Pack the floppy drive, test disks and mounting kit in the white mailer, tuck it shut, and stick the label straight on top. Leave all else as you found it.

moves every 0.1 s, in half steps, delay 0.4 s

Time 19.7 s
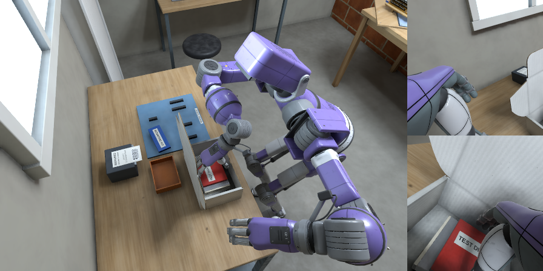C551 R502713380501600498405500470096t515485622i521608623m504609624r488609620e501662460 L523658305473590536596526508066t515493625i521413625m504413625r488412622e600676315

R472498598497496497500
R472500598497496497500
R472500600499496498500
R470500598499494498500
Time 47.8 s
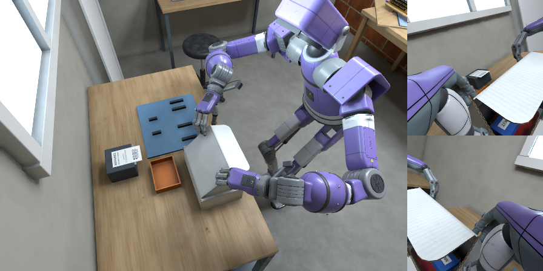C551 R500691410505590456435469431048t513517624i522582626m504579625r488574621e514682519 L517691355478590539594530482052t514485624i521417625m504420625r488420622e617682344

R508500500513508479500t501497500i500504500m500504501r500503500 L507500504504492474500t500503500i500498500m500496500r500497500
R509500499513508483500t501493500i500506500m500508500r500506500 L506500506498492479500t500507500i500493500m500491500r500493500
R509502499512508489500t500496500i500502500m500504500r500503500 L506502508496494484500t500503500i500497500m500496500r500497500
R509502499511508491500t500492500i500506500m500509500r500508500 L506502508496494486500t500507500i500493500m500492500r500493500
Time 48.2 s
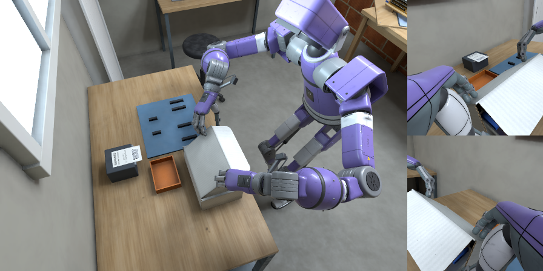C551 R502690410524590463426493433062t514510624i521586625m504588625r487585621e512678515 L519690356498590544599507490064t515492624i521412625m504412625r488414622e611678344

R509502497511506491500t500490500i500508501m499511500r500510500 L506500506496494486500t500509500i500493500m500491500r500492500
R505500497508502494500m499510500r500509500 L503500503i500495500m500492500
Ri500502500m500505500 L499500502499498498500m500495500
Rm500497500r501506500 Lm500502500
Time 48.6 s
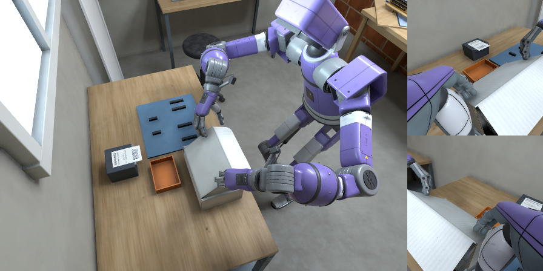C551 R504690411531590470422506438076t515503625i521592625m504597625r487591621e511676510 L521690357508590543600493496079t515498624i521406625m504403625r487407622e609676344

Rm500494500r501506499 Lm500505500
R502502494500502500500t500498500i500501500m500495500r502508499 L499500502499500498500t500501500i500499500m500504500r500498500
R505500483508510500500r502508499e496482474 L495500515492490493500m500503501
R509500469516518501500t500501500i500499500m500495501r502503499 L489502528483480493500t500498500i500502500m500505501r500502500
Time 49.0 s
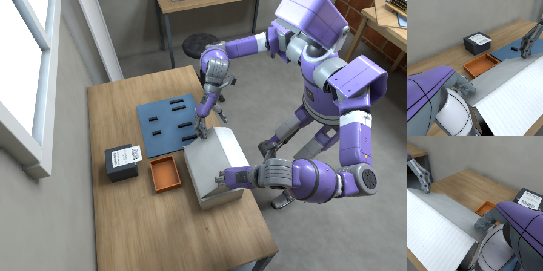C551 R505690411533590473421511440092t515495624i521599625m504605625r487597622e511675508 L522690358510590542599490498093t515506624i521400625m504396625r487401622e608675344

R514504462515518511500t500504501m500498501r501499500 L490506534482482505500t500495501m500502501
R517510465508514521500t500510502i500495501m500497501r499493500 L492512533482488518500t500490502i500505501m500503500r500505500e529502494
R513512477499506525500t501519502i500490502m500494501 L497514522486494525500t501480501i499510501m500506500
R507512490492500525500t501519501i499489501m500493500r500495500 L500514508492500527500t501486501i499508501m500505500r500504500
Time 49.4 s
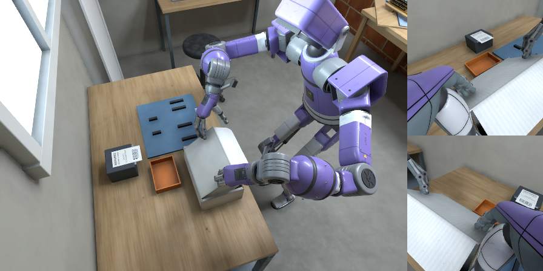C551 R505690408531592476416514447092t515494624i521600626m504602625r488603621e510671503 L520691361511593536599486507091t515506624i521400625m504399625r487400622e607674344

R501512498492498525500t500506500i500496501m500497500 L499512502492504527500t500497500i500502500m500502500r500503500
R500512500493496523500t499494499i500500499r500497500 L498512499492504525500t499502499i500502500m500501500r500505500
R500512500494496521500r500497500 L498512499493504523500t500501499i500500499
R498510499494498521500t500496499 L498512499493504523500m500501500
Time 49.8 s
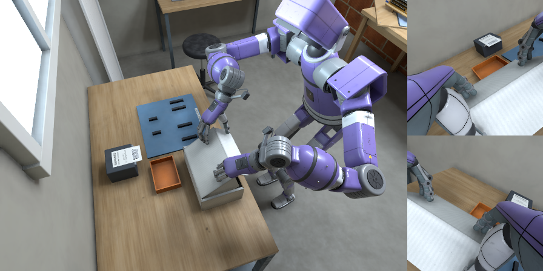C551 R507693402513596475412499453068t516511627i521592627m504597626r487596621e510671497 L519693365493596526599504513070t515492626i521408626m504405625r487405622e615675342

R496510499494498521500t500501500i500499500m500498500r500498500 L496512499494504521500t499497500i500501500m500503500r500503500
R496508499494496519500t500494499i500501500m500499500r500498500 L497510497494504521500t499495500i500503500m500504500r500504500
R496508499495496517500t500497499i500498500m500493500r500495500e501504511 L495508496492504520500
R496508499495496517500t500501499i500495500m500493500r500495500e501504511 L495510496492504519500t499495500i500503500m500503500r500502500
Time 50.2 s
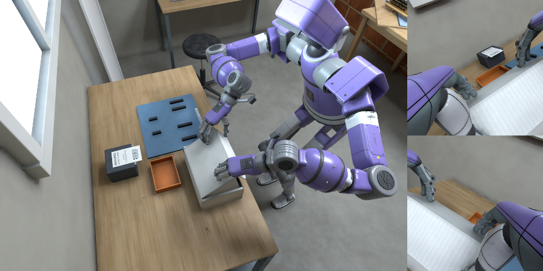C551 R506695402497596471415482451072t515506626i521592626m504596626r488593621e511674500 L518695365476595521597522509072t516494625i521410626m504406625r487410622e623677342

R496508499495496517500i500497500r500499500e503510509 L495510496493504517500t499495500i500503500m500503500r500503500
R496506499495496517500t500506500i500498500m500499500r500498500e503512509 L495510496493504517500i500503500m500503500r500503500
R494506498495496515500t500500499i500501500m500498500r500497500 L499514498495504515500t499495500i500503500m500503500r500503500
R496508499497496516500t500503500i500495500m500495500r500495500 L506522500496502513500t499495500i500503500m500503500r500503500
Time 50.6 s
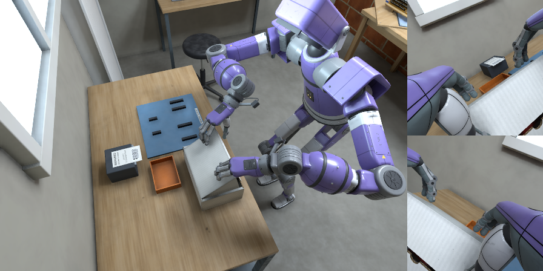C551 R505697402484593466420468450070t515504625i521589626m504590626r488588621e511676502 L517697365463591517593537504065t516491625i521413626m504410625r488413622e629677343

R502512501497498516500t500504500i500496500r500495500 L510524501t499494500i500503500m500503500r500503500
R508516502497498511500i500498499m500495499r500497500 L510522503499500504500i500504500m500503500r500503500
R510520503t500499500i500498500r500499500 L504516501t499496499i500506499
R510520503t500500499i500500499m500501500r500502500 L502510499501498496500i501505500m500503500r500502500
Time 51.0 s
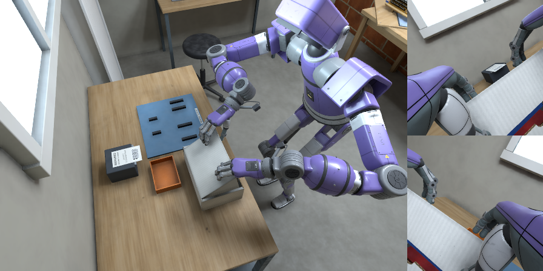C551 R504698402474589463426457449063t515508624i521587626m504587626r488585621e512678504 L517699365453587514588547500058t517488625i520416626m504414625r488417622e633677343

R510512503503504490500t500500499e499498496 L502504499504496487500m500502500
R508504502506504479500t500498500i500503500m500504500r500504500 L504500499507496477500t500496500i500503500m500501500r500501500
R508500500508504473500m500503500 L506500502510496474500t500499500i499501500m500500499r500500499
R508500500508504475500 L508502502508496475500t500500501i499499500m500499500r500499500
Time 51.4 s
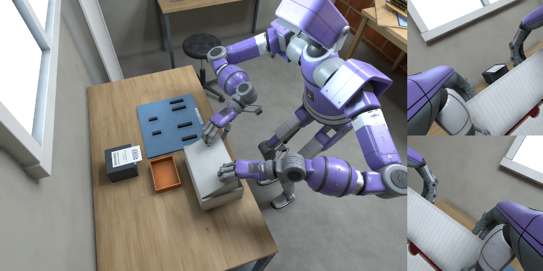C551 R506702402470587461429452449059t515509624i521584625m504583625r488582621e513681505 L518702365452587514588548500056t516487625i521416625m504416625r488419622e635677343

R508504502508506481500t500497500i500502500m500503500r500503500 L508506502504496480500t500502500i500498500m500499500r500499500
R510508503505506489500t500497500m500503500r500504500 L510508503502494488500t500501500i500499500m500501500r500501500
R510512503506504494500i500502500 L510514503499494491500t500501500i500499500m500501500r500501500
R510518501508502500500t500502500i500499500r500498500 L510520503494496494500t500503500i500497500m500499500r500499500
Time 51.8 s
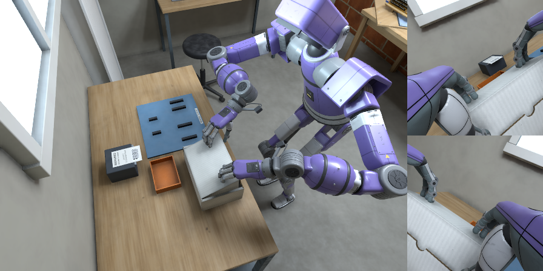C551 R508702403483593466420467449065t515507624i521587625m504588625r488586621e512679503 L520702366467593518594532506057t516487625i520416625m504414625r487418622e631677343

R508528500508502507500t500507500i500497500m500498500r500498500 L507530504490498499500i500498500m500498500r500498500
R507536498509502511500t500511500i500494500m500496500e502506486 L505538504489500503500t500503500
R504534499t500499500i500499500 L503534503491500503500
R502526501i500502500m500495500 L501526502
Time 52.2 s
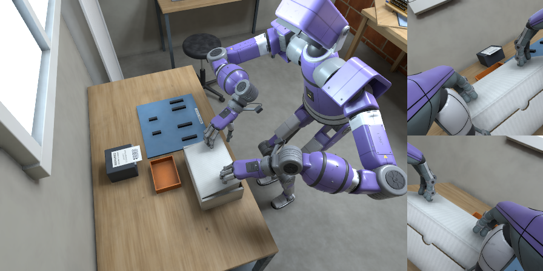C551 R510705404487595472417474450069t515505624i521589625m504591625r488589621e512680500 L522705366473595515596526509061t516489625i520414625m504412625r488416622e630677343

L502514501
L502506501
R500496500m500494500 L500494500m500502501
R504478501 L502478501m500503501
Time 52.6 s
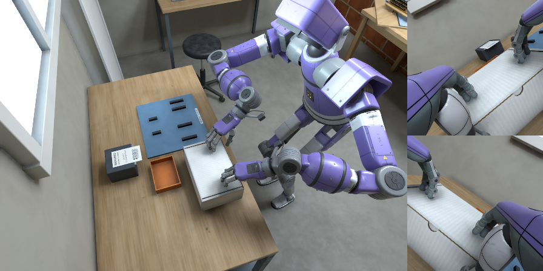C551 R511711403482595475418471450063t515509624i521586625m504590625r488588621e513682498 L523711366471595509596529507065t516491625i520413625m504410625r487415622e632679344

R506448502m500495500 L504448501
R508432502m500501500 L508430502t500502500m500502500r500498500
R506450502e492470491 L506450502t499502500
R502484501m500502500 L502484501
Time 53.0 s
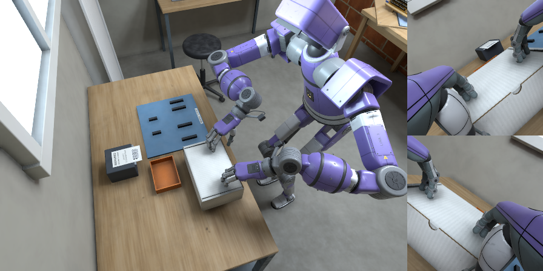C551 R511709404482595476418472450064t515507624i521587625m504585625r488588621e513681498 L523710367471595509596528507065t516492625i520413625m504411626r487414622e632678343

hold
Li501500500
R493500502499500502500t500503500i500497500m500497500r500497500 Lt500499500i501502500m500503500r500503500
R459494511499504510500t500504500i500498500m500499500 L500498500t500497500i500505500m500505500r500505500
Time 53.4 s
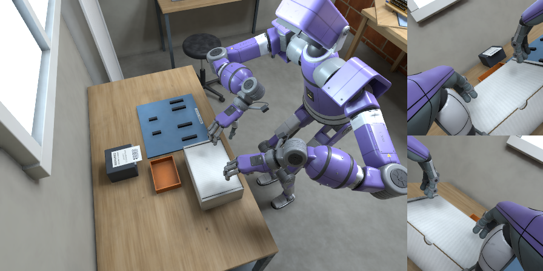C551 R513700404482595476418472450064t515507624i521587625m504586625r488588621e511676497 L524700367471595509596528507065t515493625i520413625m504413626r487413622e632675342

R420490522497510516500t501511500i500495500m500497500r500494500 L498496499t500494500i500507500m500507500r500507500
R403490525494512519500t500504500m500496500r500496500 L498494499t500490500i500505500
R401496524495510522500t500504500i500495500m500495500r500495500e496492541 L500494500t500491500i500506500m500507500r500507500
R399504522496510520500t499502500i500495500m500495500r500495500e498494535 L500494500t500490500i500505500
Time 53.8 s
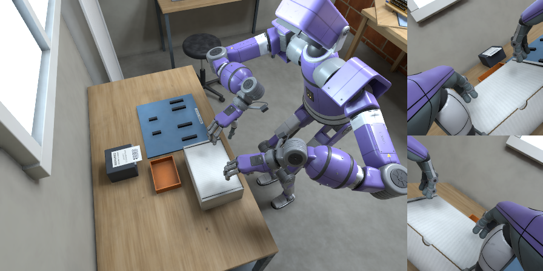C551 R509699405479595476418469451061t515509624i521585625m504585625r488585621e511676498 L525700367471595509596528507062t515492625i521415625m504415626r487415622e632675342

R398508519494512519500t500503500i500495500m500495500r500495500e501500525 L500494500t500490500i500507500m500507500r500507500
R401516516495510517500t500504500i500495500m500495500r500495500 L500494500t500490500i500511500m500511500r500510500
R402522514497510518500t500504500i500495500m500495500r500495500 L500494500t500495500i500512500m500508500r500507500
R400528511497510518500t500504500i500495500m500496500r500495500 L500496500t500495500i500512500m500506500r500509500
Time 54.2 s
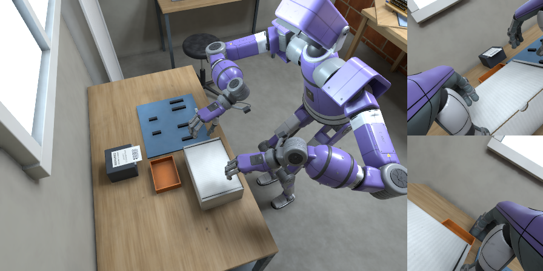C551 R486698410463590475420456459049t515515624i521579625m504580625r488579621e510674507 L524698367471595509596528507043t515481625i521423626m504424626r487424622e632675342

R403530510495508517500t500504500i500495500m500496500r500495500e504516495 L500496500t500495500i500506500m500506500
R401534510495508517500t500504500i500495500m500496500r500496500e503514489 L500494500t500494499i500506499m500506499r500506500
R408534507495508515500t500504500m500496500e506516481 L500494500t500494499i500506499m500506499r500506500
R447520503497506510500m500499500 Lt499495500i500505500m500506500r500506500
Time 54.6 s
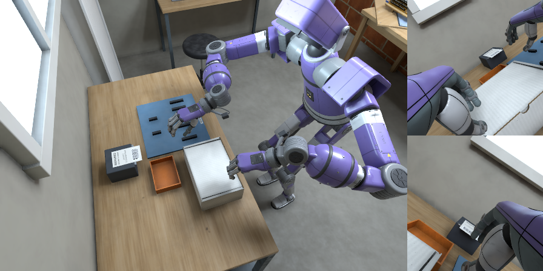C551 R464702413450583476424445466038t515520624i521573625m504573625r488573621e511677509 L524697367471595509596528507022t515473625i521437626m504434626r487434622e632674342

R483506501499502504500t500511498i500494499m500497500 Lt499496500i500504500r500506500
R501500498t500502500i500499500m499500500 Lt500496500i500504500m500505500r500506500
Rt500507498i500496499m500497499 Lt500495500i500505500m500506500r500506500
Rt500496500i500503500m500500501 Lt500495500m500505500
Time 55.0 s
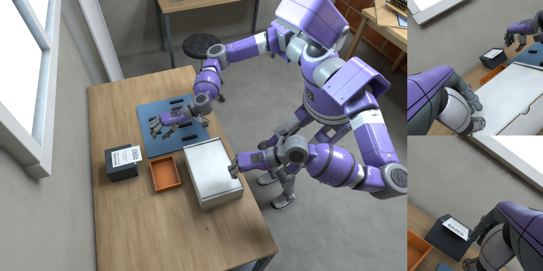C551 R446708415441577477428437472029t515524624i521568625m504569625r488569621e512680506 L524696367471595509596528507008t515465624i521444625m504441625r487442622e631674342

Rt500496501m500500501 Lt500495500
Lt501489496i499507497m500503498 B501502499
Lt502479491i499512495m500506497 B504508496
Lt503477490i499514494m500507497 B508515493
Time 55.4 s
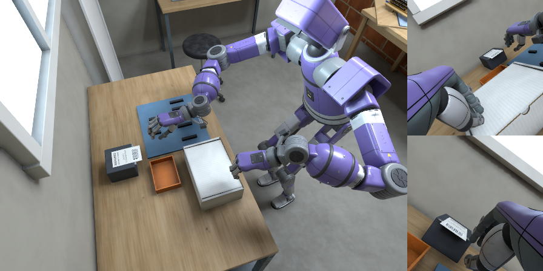C551 R446708415441577477428436472020t515531623i521565625m504567625r488569621e512680506 L524696367471595509596528507000t515460625i521448626m504448626r487449622e631674342

L499502496t502487495i499509497m500504499 B512522490
Lt501498499i498503499m501500500 B516528487
Lt500501500i498501499m501500500 B517531485
Li499502499 B517530486
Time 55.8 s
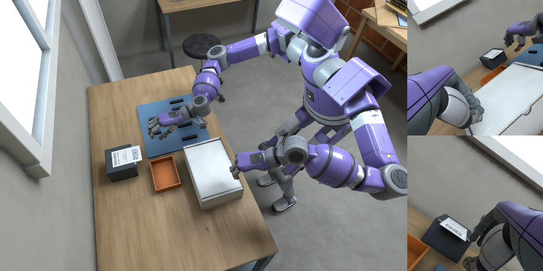C551 R445708414440577477428436473027t515526625i521568625m504568626r488569621e512680504 L523696365471595509596528506000t514455623i523450625m504451625r487450622e630674338

Lt501497499 B516529487
B513524489
B509518491
B505510495
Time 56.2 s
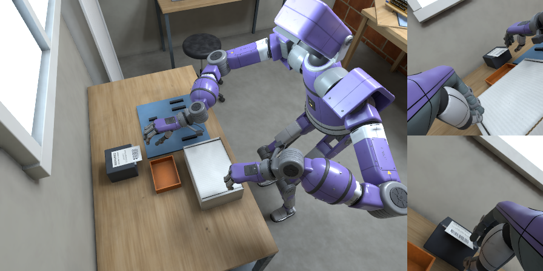C551 R441708406440577480427436476027t515526625i521568625m504568626r488569621e512680494 L517696354472595510596528502000t514458624i522449626m504450625r487450622e622674324

hold
hold
hold
hold
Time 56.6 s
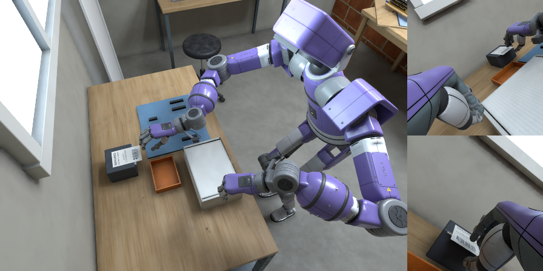C551 R439708401439577482426436478027t515526625i521568625m504568626r488569621e512680487 L513696347472595511596528500000t514458624i522448626m504450625r487450622e618674314

hold
hold
hold
R469516491
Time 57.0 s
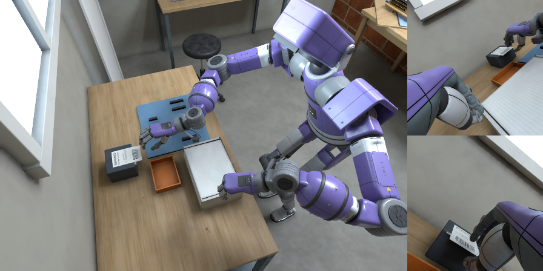C551 R439708402439577482426436478027t515526625i521568625m504568626r488569621e512680488 L513696348472595511596528500000t514458624i522448626m504450625r487450622e618674315

R439532481 Lt500498499
R441526480
R456510487t500502500i500499501m500498500r500498500
R471500491t500504499i500499500m500498499
R481502494t500509498i500497499m500497499r500496500
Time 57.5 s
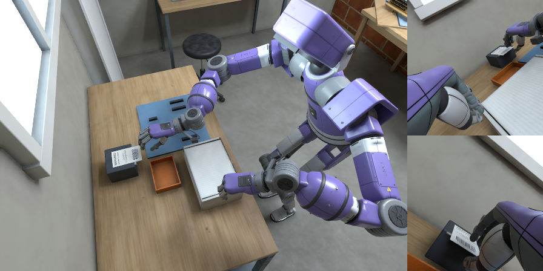C551 R434711400439577482426436478027t515526625i521568625m504568626r488569621e512681482 L513696348472595511596528500000t514458624i522448626m504450625r487450622e618674314

Rt500503500i500496500m500497500
R500502500t500501500i500498500m500499500r500495500
R504500501t500502499i500497499
R504500501m500499499
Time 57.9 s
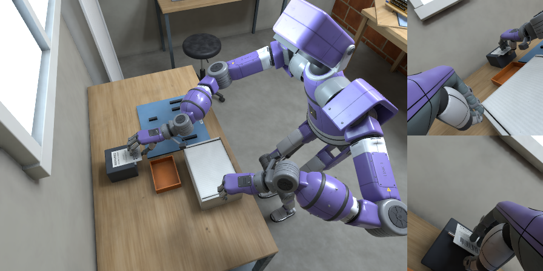C551 R426713398439577482426436478022t515529624i521567625m504566625r488567621e512681475 L513696348472595511596528500000t514458624i521449626m504450625r487450622e618674314

R504498501t500504499i500497499m500498499r500498500
R504496501t500504499i500498500
R503496503t500499502i500500502m500497501r500496500e496492507
R503496503t500498502i500500501m500497501r500495500
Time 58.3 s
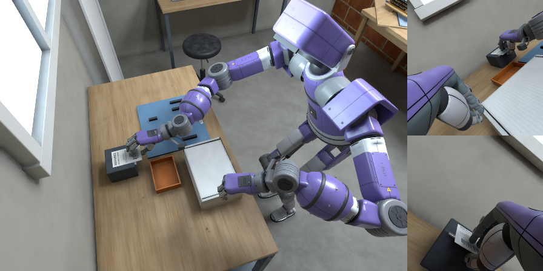C551 R425713397439577482426436478015t515533623i521563624m504565625r488562621e512681476 L513696348472595511596528500000t514458624i521449626m504450625r487450622e618674314

Rt500499502i500497501m500496501r500495500
R500496500t500503500i500495500m500501500r500495500
R499488498t500505500i500495500m500501500r499500500
R497478497t500506500i500494500
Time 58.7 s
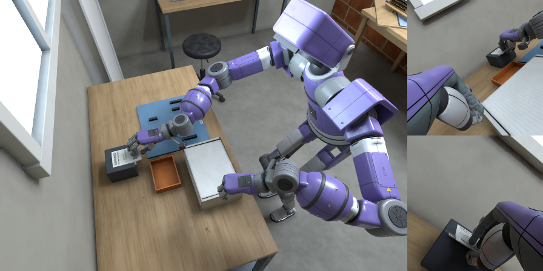C551 R426713398439577482426436478012t515535624i521562625m504562625r488558622e512680477 L513696348472595511596528500000t514458624i521449626m504450625r487450622e618674314

R492470498498500506500t500505500i500494500r500501500
R490468497497498511500t500501500i500496500m500499500r501499500
R490466497495500517500t501505498i500497498m500497499
R494478498496500513500t501510496i500495497m500496499r500498499
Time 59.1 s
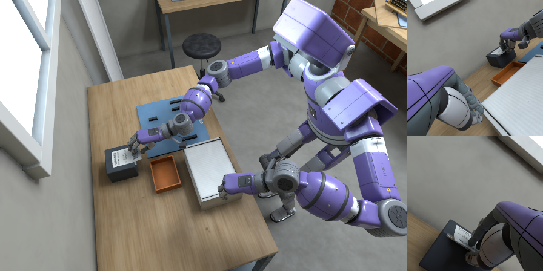C551 R426711398439577482426436478007t515536625i521557626m504562625r487555622e511679477 L513696348472595511596528500000t514458624i521449626m504450625r487450622e618674314

R499494498t502513495i500494497m500496499r500498499
Rt501510496m500498499
R500500500i499492497m500497499
R496490499498500508500
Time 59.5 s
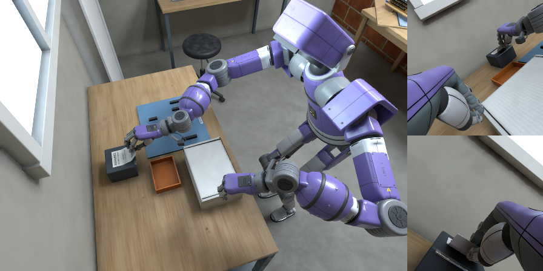C551 R424703397432571480432429479001t515540624i521553625m504560625r488555622e512679477 L513696348472595511596528500000t514458624i521449626m504450625r487450622e618674314

R492478498495500517500
R487466496493500523500
R483460495494500521500
R485456495494500519500
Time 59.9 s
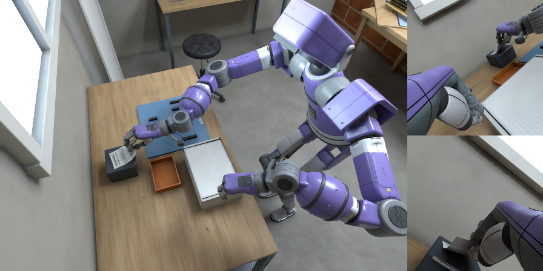C551 R424703397431569479434428480000t515543623i521553625m504558625r488553621e512679477 L513696348472595511596528500000t514458624i521449626m504450625r487450622e618674314

R490452497494500519500
R494466498496500513500
R498486499
R500496500499500502500
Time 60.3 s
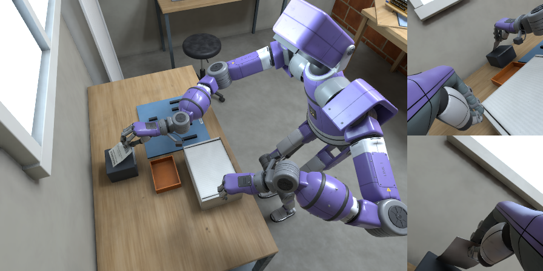C551 R420695396422557476445418483000t515543623i521552625m504557625r488553621e512680475 L513696348472595511596528500000t514458624i521449626m504450625r487450622e618674314

hold
hold
B494501498
Rm501497498 B480502494
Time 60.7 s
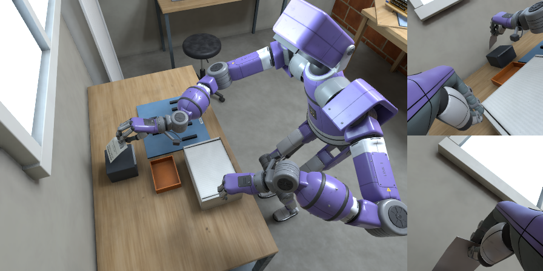C551 R419688396417550475452414485000t515543623i521552625m504557625r488553621e512680475 L513696348472595511596528500000t514458624i521449626m504450625r487450622e618674314

B465504490
Lt501497499 B456506487
B456506487
B466504490
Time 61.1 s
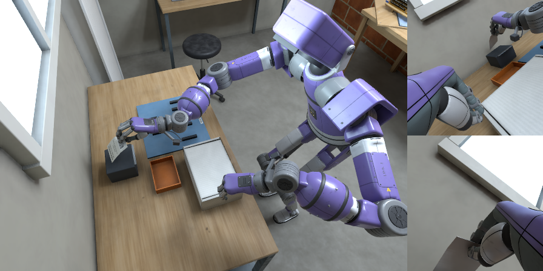C551 R420689397417550475452414485000t515543623i521552625m504557625r488553621e516680476 L514697348473596511596528499000t514458624i521449626m504450625r487450622e620674315

B482502495
hold
Lt500497499
hold
